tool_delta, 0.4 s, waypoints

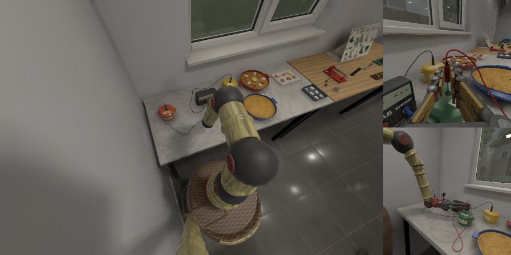R 268 742 701, 57 0 82, 82 -1 -57, 10. Camera 888, 0 86 50, 100 0 0

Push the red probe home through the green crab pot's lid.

R479501499500500500490
